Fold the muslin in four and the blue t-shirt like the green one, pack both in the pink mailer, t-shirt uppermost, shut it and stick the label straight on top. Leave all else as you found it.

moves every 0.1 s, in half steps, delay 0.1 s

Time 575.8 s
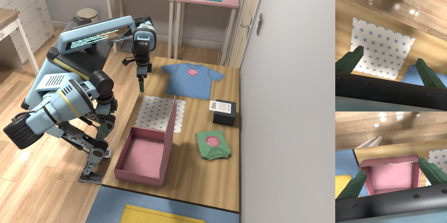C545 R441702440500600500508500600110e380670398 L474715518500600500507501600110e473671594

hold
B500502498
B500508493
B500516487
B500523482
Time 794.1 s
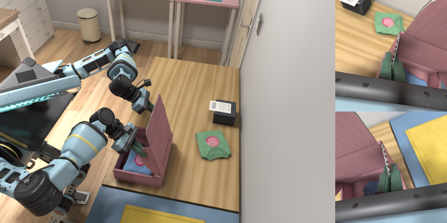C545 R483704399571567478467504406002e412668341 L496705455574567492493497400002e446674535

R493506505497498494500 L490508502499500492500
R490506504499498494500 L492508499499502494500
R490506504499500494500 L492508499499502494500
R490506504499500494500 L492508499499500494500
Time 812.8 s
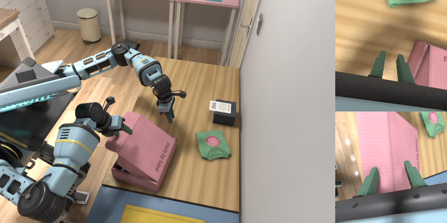C545 R459703426545584530589460479054e414675338 L512731469525597493475499403024e449678532

R496508501 L530502464500500502500
R496508501 L529502467500500502500
R496506501 L529500469500500502500
R496506501 L527500469500500502500
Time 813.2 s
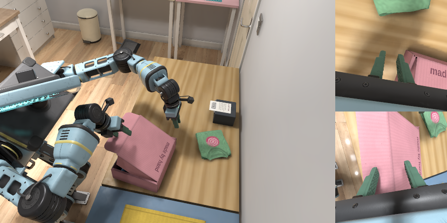C545 R458705426545584530589460479054e414676337 L519732462523597493475499403024e452680520

L517500479500500502500
L507500493
hold
hold
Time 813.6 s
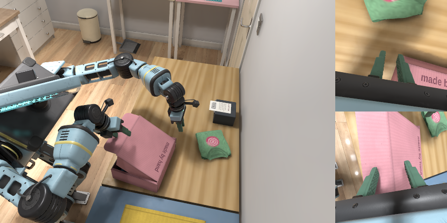C545 R458705426545584530589460479054e414676337 L523732457521598494475499403024e454681512

hold
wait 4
R500502500 L499500494500500500540
R500502500500500502500 L500500488500502500540
R500502500501502504500 L499500480500502500540
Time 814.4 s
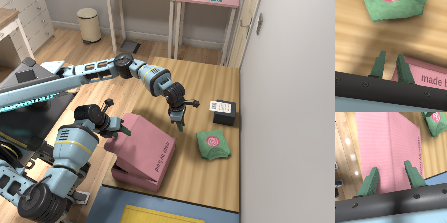C545 R458705426545584530589460479054e414676337 L523732457521597493475499403024e454681512

R502502500501502504500 L498502474500502500540
R502502500501502506500 L496502466500504500540
R502504500503502508500 L494502454500504500540
R502506498504502510500 L493504444500504500528
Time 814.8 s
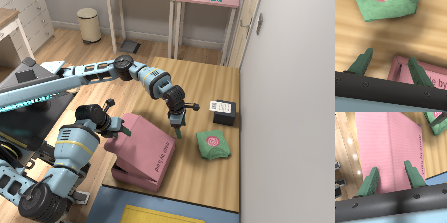C545 R458706426542586530590463478054e414676338 L522732451521597493472499404081e454681507

R502506498502504512500 L491506435500506500500
R504506497502504512500 L490506429500508500500
R504506499504504513500 L488510427500508500500
R504508497505506517500 L483516426500506500500
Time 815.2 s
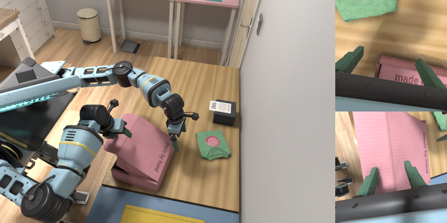C545 R458707426535588531593472475054e415678338 L520733438521598492468499405109e454682495

R504508497505506517500 L481522426
R502508498505506517500 L478526433500502498500
R502508498505506517500 L476530441
R502506500505506515500 L475530458
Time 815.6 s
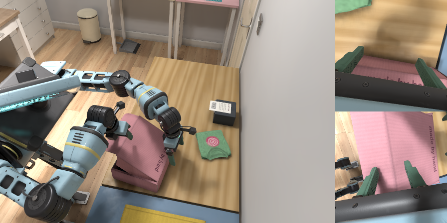C545 R459708425524591533595486471054e416680339 L516737422520598492465499406109e452686482

R502504500504504513500 L475524472e498500490
R500504500502502510500 L477518484
R500504500501502506500 L480512491
R500504500501502504500 L483510497
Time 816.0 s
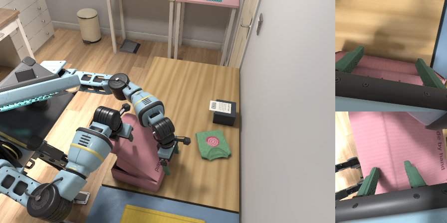C545 R459709425515592535595497468054e417681340 L511742415521597491465499406109e451686480

L487504498
L494502499
R502500500500500500500
hold
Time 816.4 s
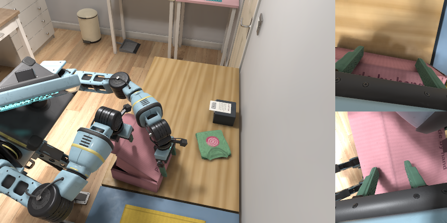C545 R459709425514592535594499467054e417681340 L508744414521597491465499406109e452686481

hold
hold
R498502498503500504540
R495502497503500508540
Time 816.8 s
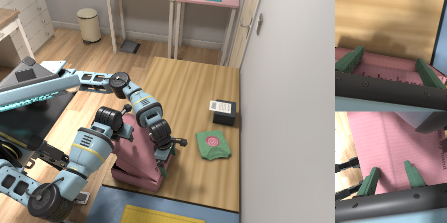C545 R459709425513592536594499467054e417681340 L508744414521597491465499406109e452686481

R495504495504500510540
R495504495504500510537
R493504495504502513500
R491504497505500515500
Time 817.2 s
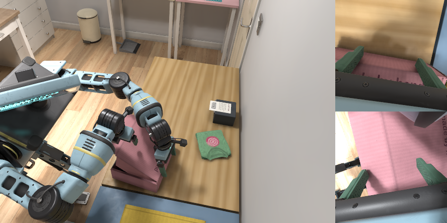C545 R458710424506592539594507467108e417683339 L508744414521597491465499406109e452686481

R492506499505500517500
R492508501505500517500
R494508501504500511500
R496508501
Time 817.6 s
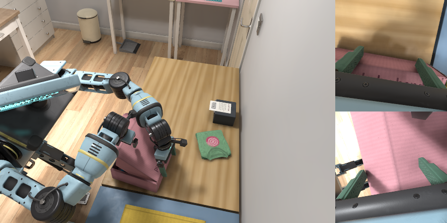C545 R456711423495591542592520467110e418686340 L508744414521597491465499406109e452686481

R498508502499500496500
R501508506496500490500
R503506506496500490500
R501504506497500492500
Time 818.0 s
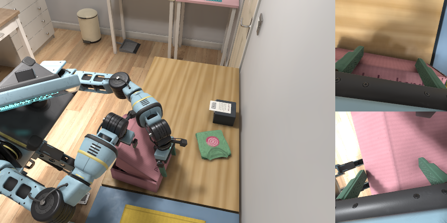C545 R456713424498591541593517467110e418686340 L508744414521597491465499406109e452686481

hold
R502502502500500498500
R502502500
hold
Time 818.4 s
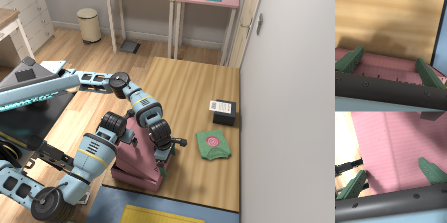C545 R456713425500591540593514467110e418686340 L508744414521597491465499406109e452686481

R500500500
R496496501
R492494501
R489496504
R487502504
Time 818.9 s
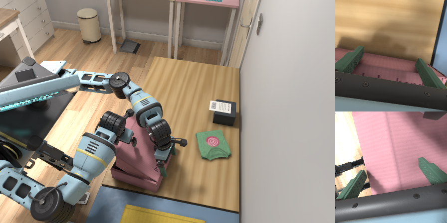C545 R455713425500591540593514467110e418686340 L508744414521597491465499406109e452686481

R492504503499500496500e497494494
R498508500e499496496
R500508500497498496500e497498496
R502506500497498494500
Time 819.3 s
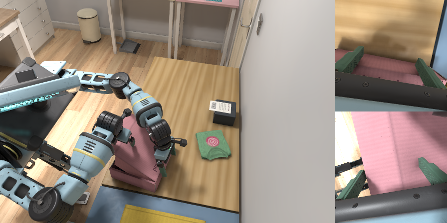C545 R454714425503592540594512467110e417685339 L508744414521597491465499406109e452687481

R502504500
R502506498499500496500
hold
hold
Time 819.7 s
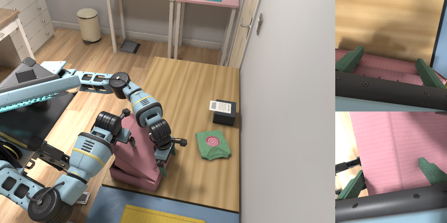C545 R454715425506592539594508467110e417685338 L508744414521597491465499406109e452687482

hold
R502502500500500502500
R506502499
R510502496500500502500
R510504496
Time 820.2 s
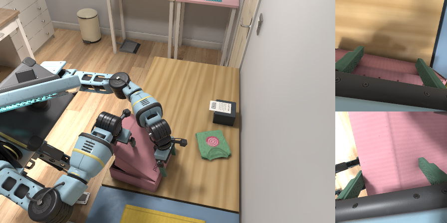C545 R455715425505592539594508468110e417685338 L508744414521597491465499406109e452687481

R506506497500500500500
R504506499499500496500
R502506500497500494500
R502506500497500494500
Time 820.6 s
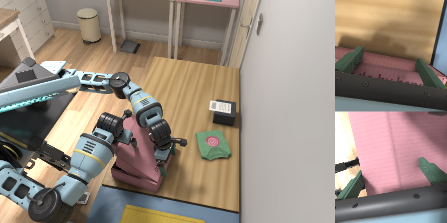C545 R456715425506592539594507468110e417685338 L508744414521597491465499406109e452687481

R502506500497500492500
R504506499499500492500
R504506499499500492500
R504508497496500490500
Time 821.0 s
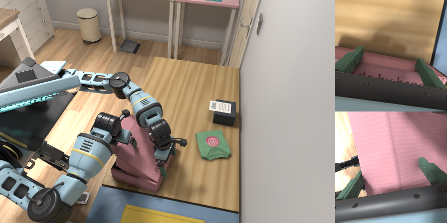C545 R456716425511592537595501467110e417685338 L508744414521597491465499406109e452687481

R504508497496500489500
R504508497496500490500
R506510499496500490500
R506510499496500489500
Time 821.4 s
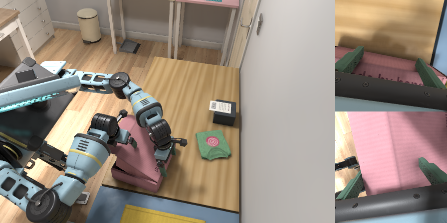C545 R456718424518592534594494467110e416684337 L508744414521597491465499406109e452687481

R508510497496500489500
R508510497496500489500
R508512497496500489500
R508512497496500490500
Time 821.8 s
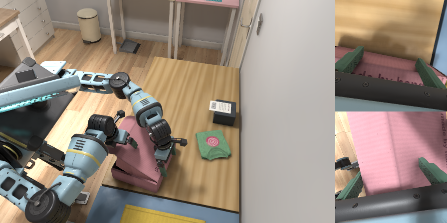C545 R457719424525591532593485468110e416684337 L508744414521597491465499406109e452687481

R510512496496500490500
R511512496496500490500
R511514496496500490500
R511514496497500492500
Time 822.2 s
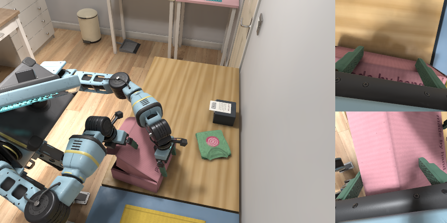C545 R458721424532590529592478468110e416684336 L508744414521597491466499406109e452687481

R513514496497500492500
R513516496499500494500
R513516496499500494500
R515516493497500496500
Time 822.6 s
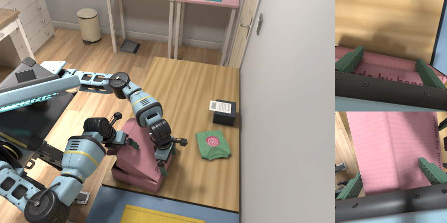C545 R459723423538588528591471469110e415685336 L508744414521597491466499406109e452687481

R515516493498500498500
R515518493500500500500
R513518496500500500500
hold
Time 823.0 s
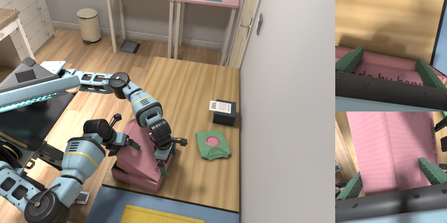C545 R461724423542587526589466470110e415686335 L508744414522597491466499406109e452687481

R506512497
hold
hold
R502504500501502508500
R498500502502502510500
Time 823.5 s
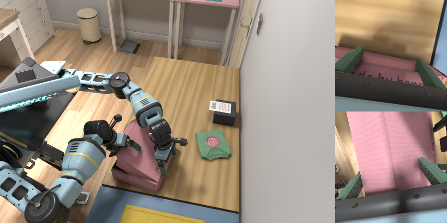C545 R462725423543586526589465470110e415686335 L508744414521597491466499406109e452687481

R495494505502504512500
R491490506504504511500
R485486509504502513500e501488504 Le500498500
R479480508507500517500e499486504
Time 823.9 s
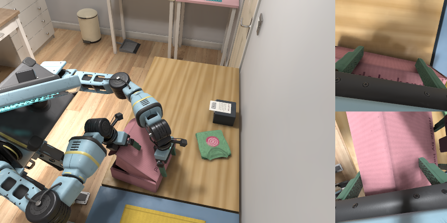C545 R461723423540588526589469468110e416685336 L508744414521597491465499406109e452687481

R477478506508500521500
R478480502508500523500
R482484501509500527500
R490490500509502529500
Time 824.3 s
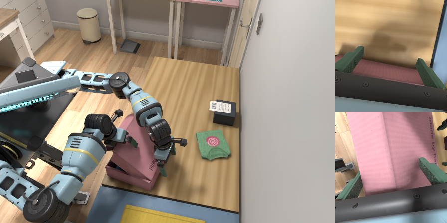C545 R457718424529591530592481467110e415682336 L508744414521597491465499406109e452686481

R494496501509502531500
R496504501510500533500
R498512500510500535500
R500520500510500535500
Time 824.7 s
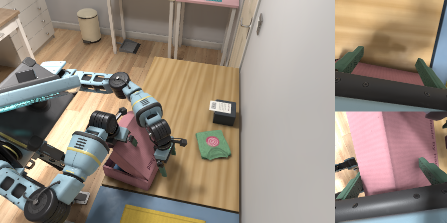C545 R457713424518592535594494466110e416682337 L508744414521597491465499406109e452686481

R504528497510500535500
R508536497510500537500
R511542496508500537500
R510546496508500537500
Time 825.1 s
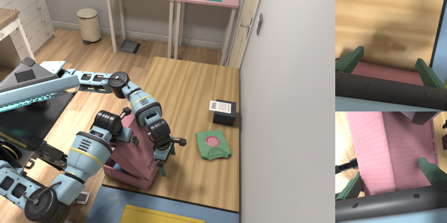C545 R459711423513591538594500466110e416683338 L507743414521597491465499406109e452686481

R502548500
hold
R489544504
hold
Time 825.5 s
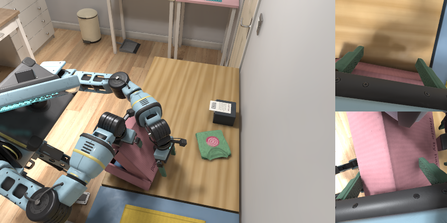C545 R462712422514591538594500466110e417684338 L508744414521597491465499406109e452686481

hold
R490536504506500535500
R492530503505500532500
R492522503505500528500
R494516501504500522500
R496512501503500516500
